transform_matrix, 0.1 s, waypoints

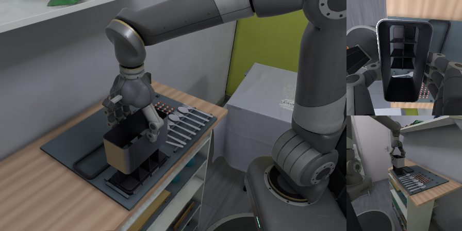R 488 -117 183, 1 -1 -100, 81 -59 1, 84, tips 0 -57 176, 30 50 178, 0 49 178, -30 49 178. Base. Camera 404 475 681, -3 -80 -60, -100 2 2
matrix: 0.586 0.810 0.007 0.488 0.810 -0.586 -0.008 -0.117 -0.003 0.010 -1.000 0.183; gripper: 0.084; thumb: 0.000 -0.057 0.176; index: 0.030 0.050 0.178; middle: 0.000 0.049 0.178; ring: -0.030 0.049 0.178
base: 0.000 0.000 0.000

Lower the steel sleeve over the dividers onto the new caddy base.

matrix: 0.580 0.815 0.015 0.489 0.815 -0.580 -0.014 -0.117 -0.003 0.021 -1.000 0.171; gripper: 0.069; thumb: 0.000 -0.032 0.173; index: 0.030 0.035 0.176; middle: 0.000 0.036 0.176; ring: -0.030 0.036 0.176
base: 0.000 0.000 -0.001
